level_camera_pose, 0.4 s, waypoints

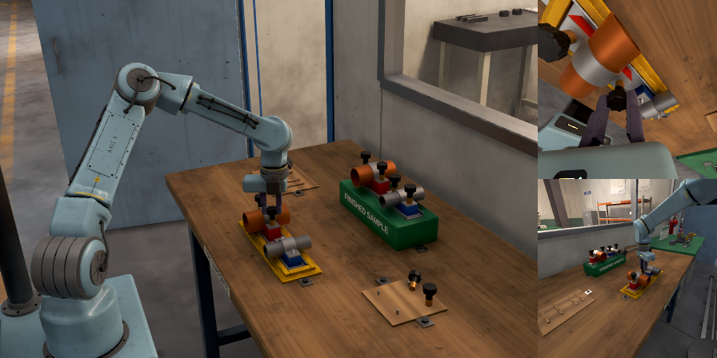R -18 676 1325, 0 100 0, 99 0 -12, 24. Base. Camera 774, -2 41 91, 100 6 0
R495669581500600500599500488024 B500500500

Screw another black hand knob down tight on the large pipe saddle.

R494668579500600500548500412015
